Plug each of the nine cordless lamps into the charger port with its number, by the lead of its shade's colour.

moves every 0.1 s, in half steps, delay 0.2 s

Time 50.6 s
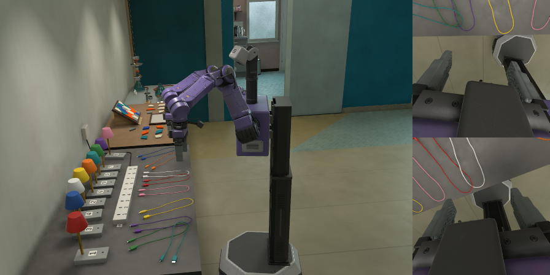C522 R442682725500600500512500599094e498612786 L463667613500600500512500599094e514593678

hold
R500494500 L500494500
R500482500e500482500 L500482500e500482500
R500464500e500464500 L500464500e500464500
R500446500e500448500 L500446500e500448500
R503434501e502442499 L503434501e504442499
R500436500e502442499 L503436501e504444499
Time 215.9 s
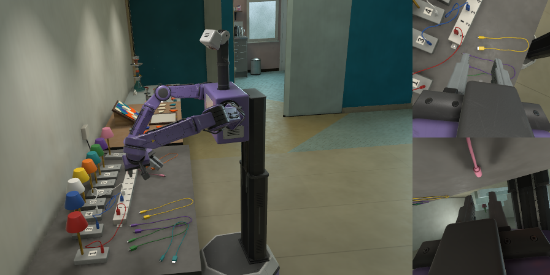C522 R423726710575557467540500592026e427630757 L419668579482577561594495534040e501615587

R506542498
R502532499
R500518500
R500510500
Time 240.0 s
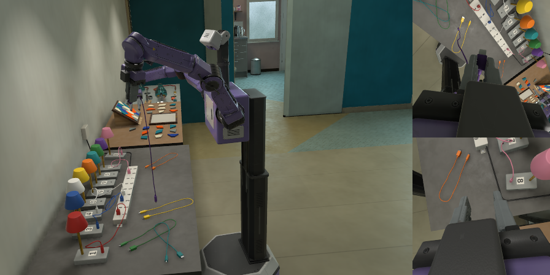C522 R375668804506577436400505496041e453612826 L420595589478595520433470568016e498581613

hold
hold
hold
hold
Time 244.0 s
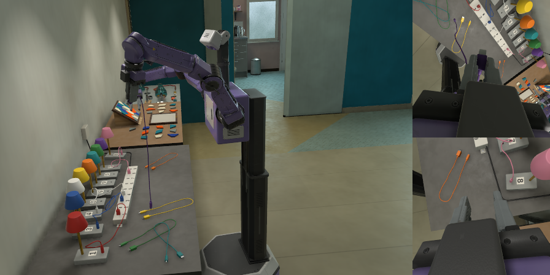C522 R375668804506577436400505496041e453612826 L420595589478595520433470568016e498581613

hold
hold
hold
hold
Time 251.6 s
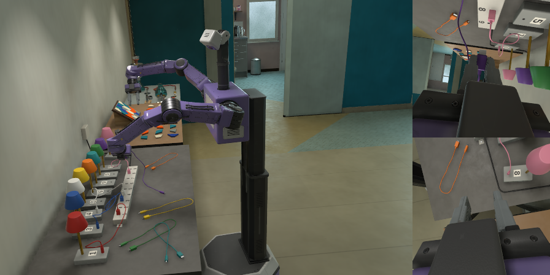C522 R374659806506584447400505496041e453606823 L381699691498561579400499499016e452622635

L491594510
L496568506
L496536501
hold
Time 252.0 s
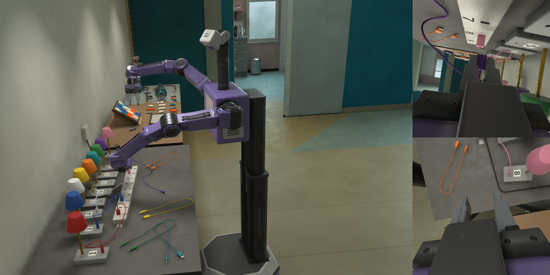C522 R374659806507584447400505496041e453606823 L377720696494558581400500492016e450643640

hold
hold
hold
hold
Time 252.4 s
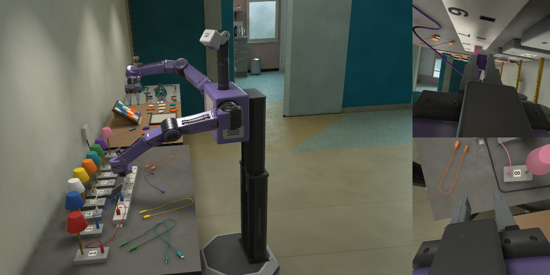C522 R374659806507584447400505496041e453606823 L377723696493558581400500492016e450645641

L505506490
L511512482
L514514478
L511512483
L507508489
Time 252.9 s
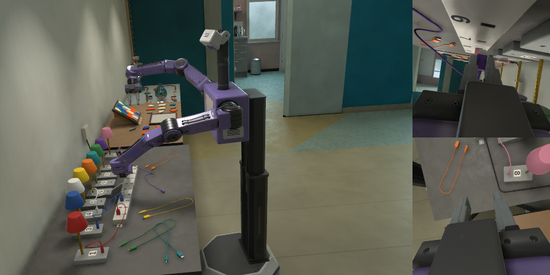C522 R374659806507584447400505496041e453606823 L378725694493558581400500492016e450645640

L502510495
L501512497
L500516500
L500518500
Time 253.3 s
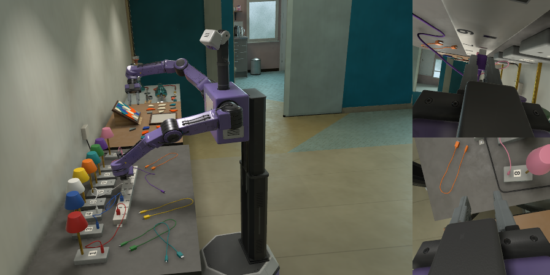C522 R374659806507584447400505496041e453606823 L379726693493558581400500492016e451646639

L502524499
L502528499
L502530499
L502530499
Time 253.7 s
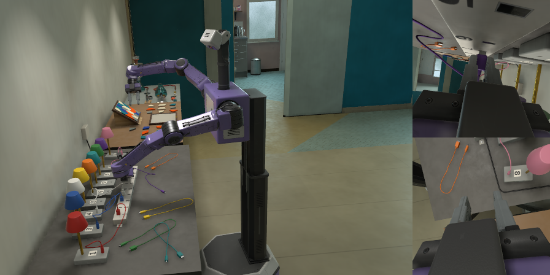C522 R375659806506584447400505496041e453606823 L379728693492557582400499491016e451649640

hold
hold
L500522500
hold
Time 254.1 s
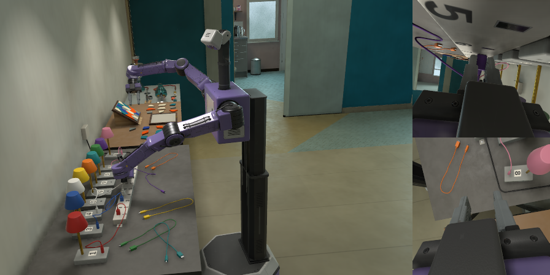C522 R375659806506584447400505496041e453606823 L379729693492556583400499491016e451651640

hold
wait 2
L500512500
L502506499495500498524
L502504499
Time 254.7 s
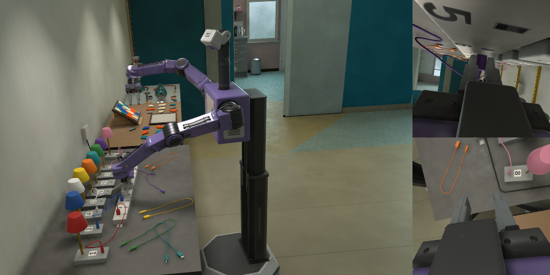C522 R375659806506584447400505496041e453606823 L379729693493556582400499492016e451651640

L500502500
hold
hold
hold
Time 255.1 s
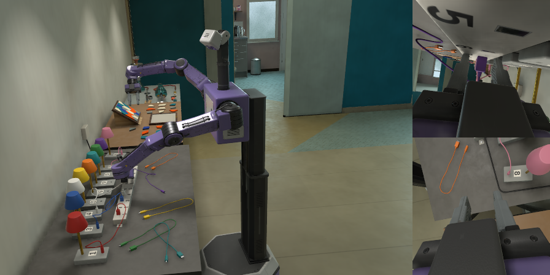C522 R374659805507584447400506496041e453606823 L379730693493558581400500492040e451650640

hold
hold
R508508487503506497500 L502486480
R518518473504514492500 L505468458501500502500
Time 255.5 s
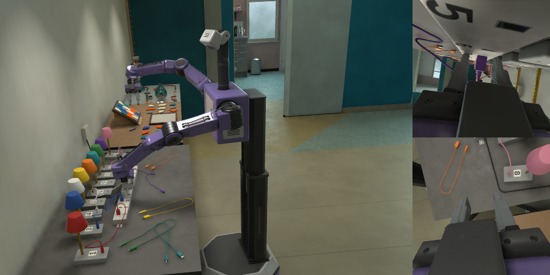C522 R374659806507584447400505496041e453606823 L379729693493558581400500492040e451649640

R532530451508524487500 L507442428498502505500
R541538435511534482500 L511424409497506510500
R546544420512538479500 L515408402496512518500
R546548414511540477500 L516402406494518525500
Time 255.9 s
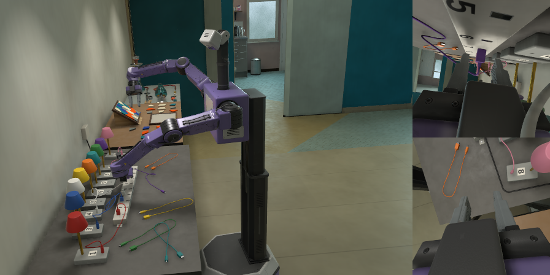C522 R377662801506585448401510505041e456604824 L379724686493558581400499492040e451644635

R547552410509540476500 L517406420490524533500
R546554406509542476500 L515416440487526536500
R546554401508542474500 L515428459486528539500
R547554397508540474500 L515438471486530539500
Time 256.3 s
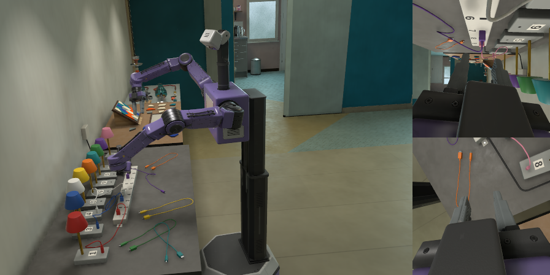C522 R385670786506588452407522528041e461598823 L382708671491560579401484502040e455630624

R547552393508540474500 L516446478488530538500
R547550386508540474500 L514452480488532538500
R546544382505540473500 L515456482487532536500
R545540379505538473500 L518458483487532536500e524456490
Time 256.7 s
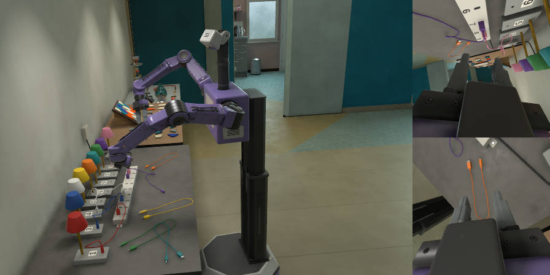C522 R392679769508589455420533550041e459592817 L384698666490564576409463520040e460619619

R546534376505538471500 L519460481487532536500
R545530372505538471500 L520462478487532536500
R546524370503538472500 L522464471487532536500
R545520368503538472500 L524466466487532536500
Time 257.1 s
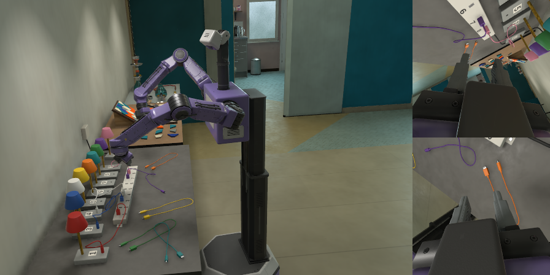C522 R400687747513589456442543569041e453587801 L387690662489568572426446540040e465610616

R545516368502538470500 L527468461486534534500
R543514369502538470500 L528470459486534534500
R540512370502536468500 L529472454488534534500
R538510372502536468500 L529474450488534534500
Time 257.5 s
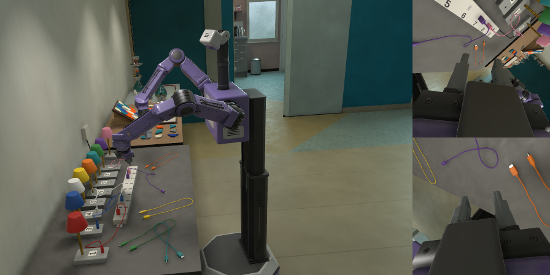C522 R407690728518588455463548580041e449586791 L391686657488571570445437555040e469606613

R537508375500536468500 L533476444488536534500
R538508379500536468500 L534478440486536534500
R537508386499534466500 L537480434486536534500
R537508392501532466500 L538482432488534534500
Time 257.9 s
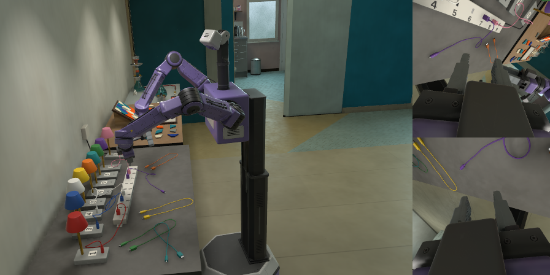C522 R413692708524585452490551585041e445587777 L396681649488573567470433568040e476603607

R533510400500532464500 L540484427488534532500
R530512405500532464500 L539486423488534532500
R527514412500532464500 L540488419486536534500
R526516421501530461500 L539488417488536534500
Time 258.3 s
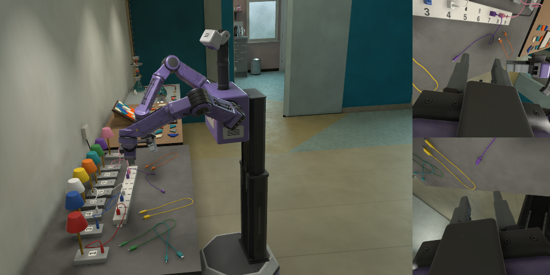C522 R420694690531580448516549585041e442591767 L402678637486575564497435576040e485602601

R523520431503530461500 L541488416488536534500
R521524438503528461500e483546457 L538488415488536532500
R519528445505528460500e482548462 L536490415488536532500
R517532452507526459500 L534488416488536532500
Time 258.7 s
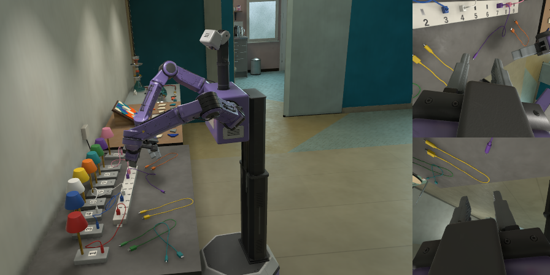C522 R424697677538573443541541581041e438598759 L409676623484576562526442578040e495604594

R515536459509524459500 L531486417490536531500
R513544464510522461500 L527486419490538531500
R512556468512522460500 L525486419490538531500
R512568473512522460500 L521484421490538531500
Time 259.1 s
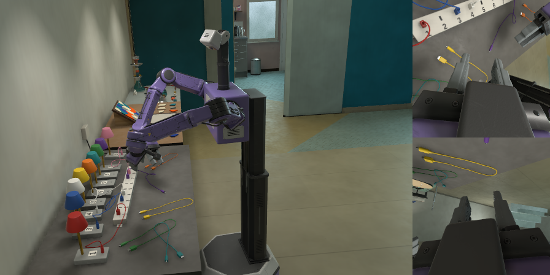C522 R427702669546566441560526575041e435606753 L414674609482577561551454573040e503608589

R509586478511518464500 L517484422490538531500
R507596485508514470500 L514482425492538530500
R505588490506510481500 L511484427492538530500
R502568495 L509484429492538530500
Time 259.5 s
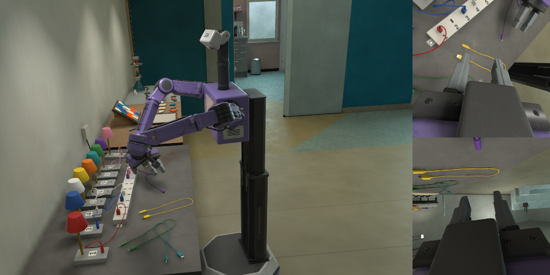C522 R428714665553559439572506569041e432619748 L418672596481577560573470562040e507613586

R501538497 L506484432491538529500
L504484439492536526500
R500504500500500500500 L503488453495530521500
L499492466496520514500
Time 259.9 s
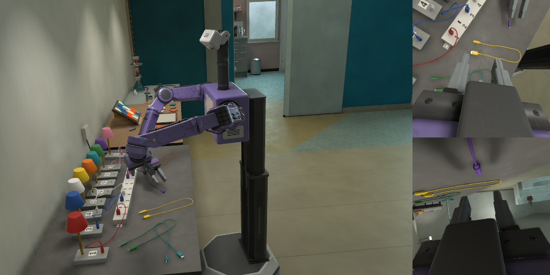C522 R429725664555557438575500566041e431632745 L419669584481577561588486545040e506615586

L498496482499512509500
hold
hold
R501498502
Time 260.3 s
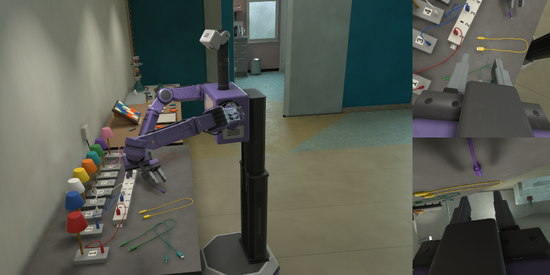C522 R429725664555557439575500566041e431633745 L419668579482577562594494534040e501617586

hold
hold
R504520499500500500486
R507540495
R511554494501498502500
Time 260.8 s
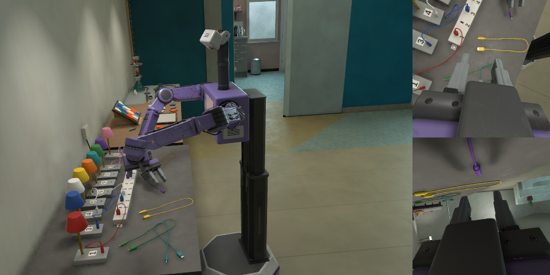C522 R429725664555557439575500566041e431633745 L419668579482576562594495534040e501617586

R507552495
R503542497
R502532499
R500518500
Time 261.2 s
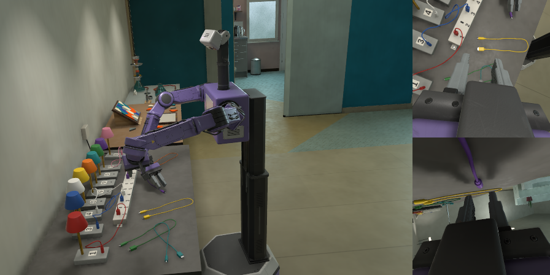C522 R430732663555557439574500567027e432639744 L419668579482576562594495534040e501617586

R500510500
hold
hold
hold
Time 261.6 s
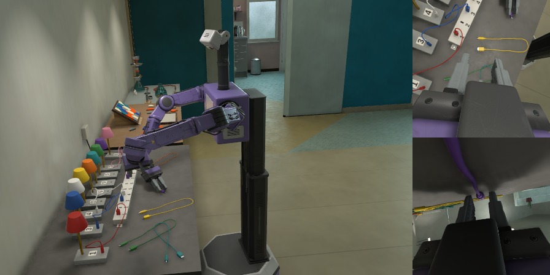C522 R430736663555557439574500567027e432642743 L419668579482576562594495534040e501617586

R501500502500500500474
hold
hold
R500500500
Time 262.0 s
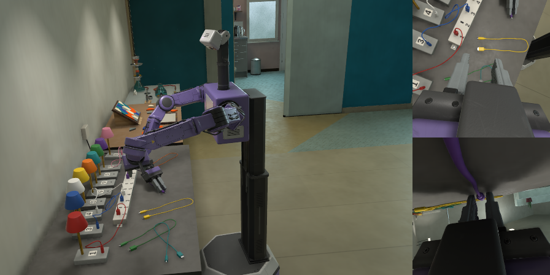C522 R430736663555558439574500567011e432643743 L419668579482576562594495534040e501617586

R500492500
R500478500
R500456500
R500434500499498504500
R501424502498494507500
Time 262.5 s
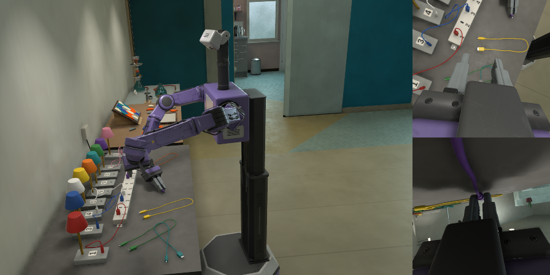C522 R430734663555558439574500567010e432640743 L419668579482576562594495534040e501617586

R501424502497492510500e503426503
R501442502496494508500
R500466500498496505500
R500486500
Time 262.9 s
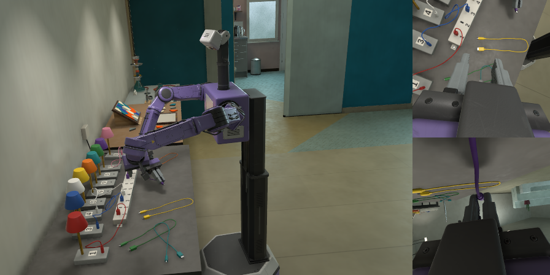C522 R430722663554559440572505569010e432628744 L419668579482576562594495534040e501617586

hold
hold
hold
R499474503498496507500
R500446506497490516500
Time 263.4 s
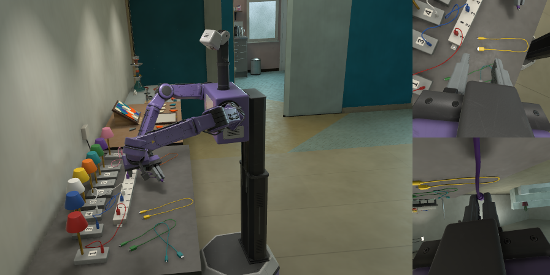C522 R430720663554560440571506570010e432626745 L419668579482576562594495534040e501617586

R498420511494482525500
R495412517492476532500
R488416521490472537500
R482424527490470539500
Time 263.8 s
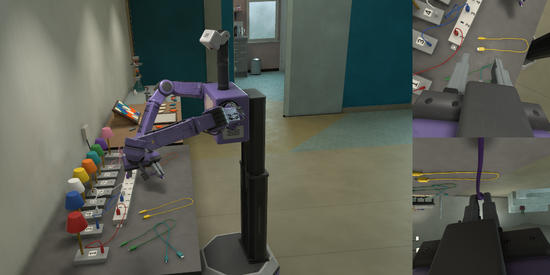C522 R430713664552562441568512572010e433619746 L419668579482576562594495534040e501617586

R473436537492470539500
R463444545492470539500
R454454556494470538500
R443462566494468538500
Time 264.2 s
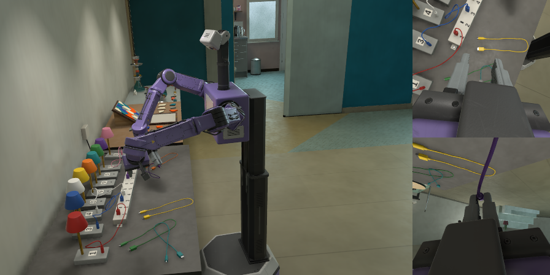C522 R427700668546570446551529581010e437605749 L419668578482576562594495534040e501617586

R434472578496468537500
R425478588496468537500
R419482596497470539500e506474542
R413486602497468539500e503478546
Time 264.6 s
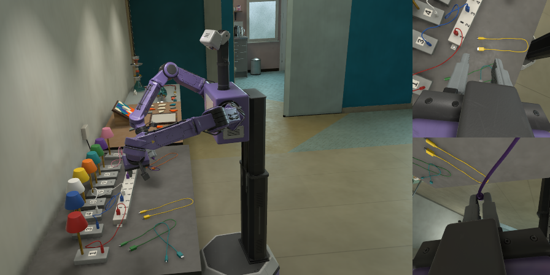C522 R417693680538579451525542587010e440597757 L419668579482576562594495534040e501617586

R410488605497468539500e500484549
R408490608497468539500e496492554
R408494608496470537500e494498557
R410498607496470537500
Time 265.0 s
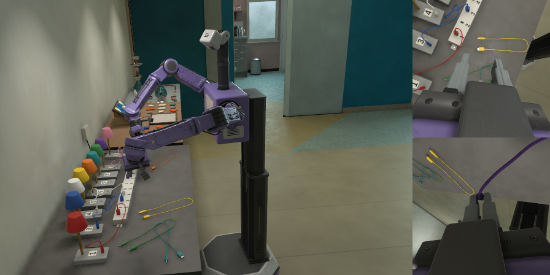C522 R405691694529584455503547588010e440594763 L419668579482576562594495534040e501617586

R413500602497470539500
R415504597495468540500
R420506591495468540500
R426510585495470540500
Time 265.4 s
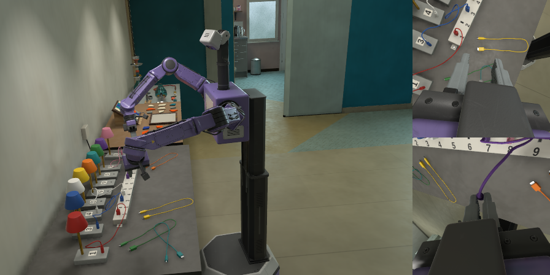C522 R390690712518588456477547585010e439595772 L419668579482576562594495534040e501617586

R432514579497470539500
R438518570497470539500
R445522561497470539500
R453526552495470540500
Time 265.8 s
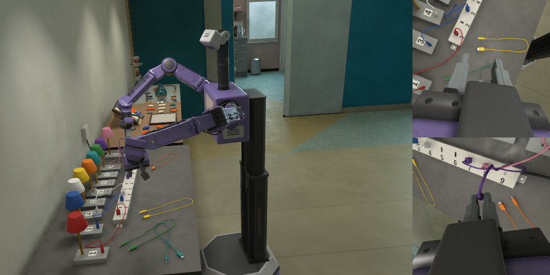C522 R377691726506590456452541577010e437597782 L419668579482576562594495534040e501617586

R458532544495470540500
R464538536497470539500
R472548529497470539500
R478556522499470539500
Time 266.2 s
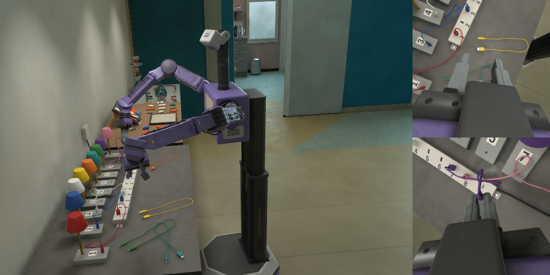C522 R368696736494588454431530566010e436602790 L419668579482576562594495534040e501617586

R484578516499470539500
R487596511500472538500
R493610509500476532500
R496610508502484523500
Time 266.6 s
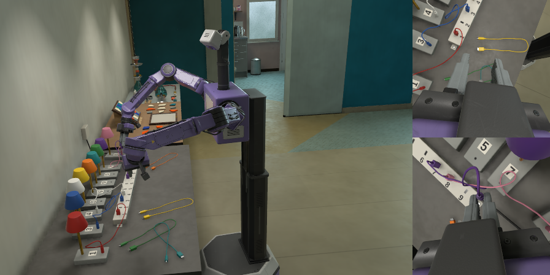C522 R364705740483585451416514552010e435609797 L419668579482576562594495534040e501617586

R502592506500492513500
R503566503
R497538497
R485520493
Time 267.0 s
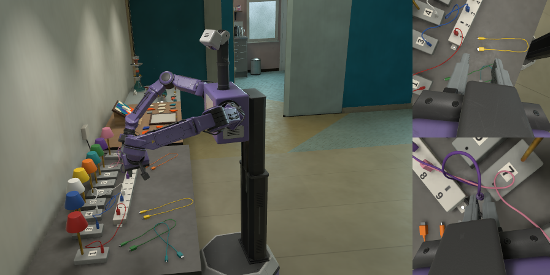C522 R363722741477583449409501543010e432622801 L419668579482577562594495534040e501617586

R468508486
R456502483
R456498483
R464494487
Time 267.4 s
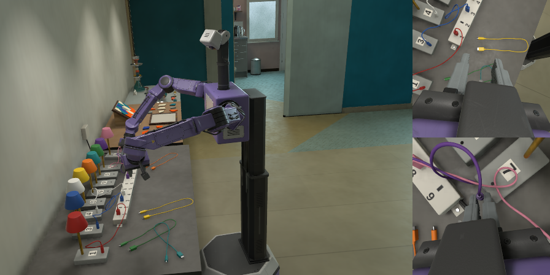C522 R361727740476582448409500542010e430627799 L419668579482576562594495534040e501617586

R480496492
R490494495
R497498499
hold
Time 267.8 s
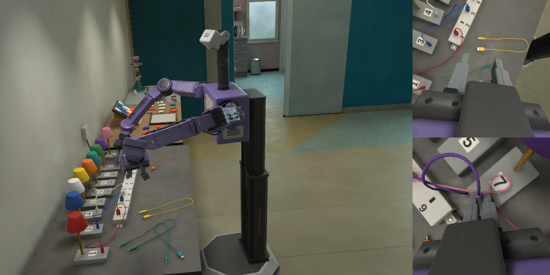C522 R355727738476582449409500542010e428630795 L419668578482576562594495534040e501617586

hold
R498504501
R498506501
R498508501
R500510500
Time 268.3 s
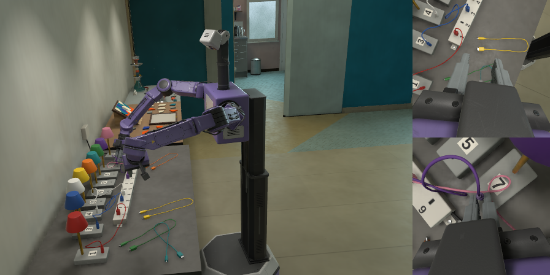C522 R354727738476582448409500543010e428631794 L419668579482576562594495534040e501617586

R501512502
R500516500
R501520502
R501526502
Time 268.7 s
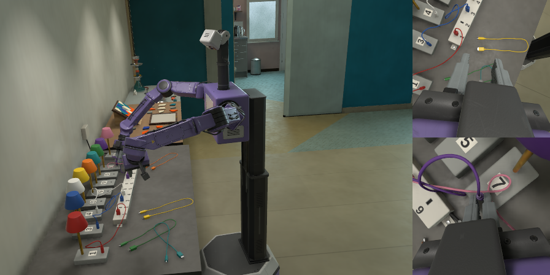C522 R354729738476582448409500542010e428632794 L419668579482576562594495534040e501617586

R501532502
R500534500
R500534500
hold
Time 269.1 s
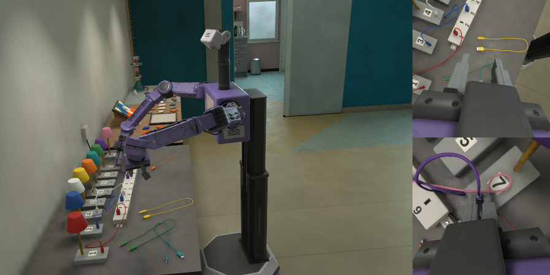C522 R354730738475581447410500543010e428634794 L420667579482576562594495534040e501617586

hold
hold
R501514502
R501506502503498497530
R501504502
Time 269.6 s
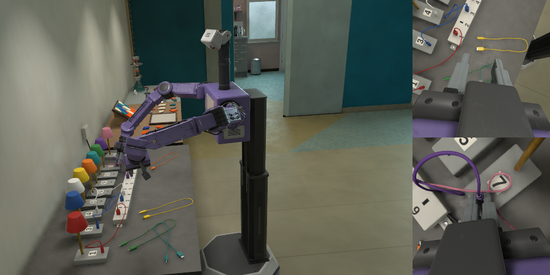C522 R354731738475581447410500543010e428636794 L420667579482576562594495534040e501617586

hold
hold
R501496502502500499500 L503500501498500501500
R506482511 L509500501492502501500
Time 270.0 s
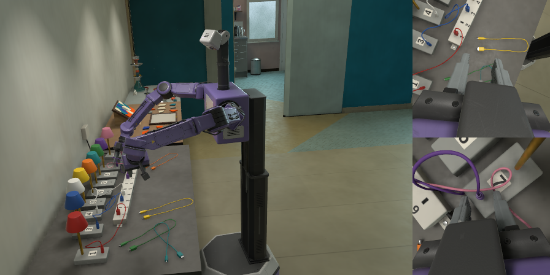C522 R354731738476582448409500542040e428635794 L419668579482576562594495534040e501617586

R510460524 L518502502484504501500
R519430542 L528502507473508503500
R527404559500498500500 L536506513465512504500
R531388565 L535508522459512504500
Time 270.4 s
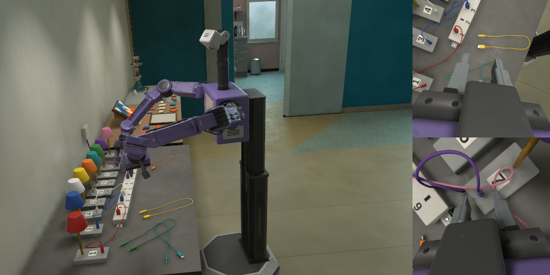C522 R355726741476582448409500542040e429630797 L421668579483581556595498532040e506616585

R532384569499494498500 L530514526454512503500e562510489
R529382566501492497500 L519518531454510501500e550514491
R527382567501486496500 L509522537454510501500e538516493
R525382567501480496500 L501524544454506501500e521514495
